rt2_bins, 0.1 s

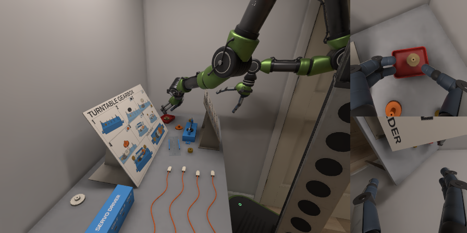R 357 -147 152, 68 19 -71, 68 18 71, 126, tips 0 -75 146, 12 74 147, -12 74 147. L 650 59 65, 57 9 -82, 2 -100 -10, 47, tips 0 33 130, 12 -31 130, -12 -31 131. Base. Camera -22 749 443, 61 -69 -39, -75 -66 1

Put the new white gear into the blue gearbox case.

0 128 128 128 128 128 128 0 128 128 128 128 128 128 128 128 128 118 139 138 127 124 130 159 128 128 128 128 128 128 128 128 128 128 128 128
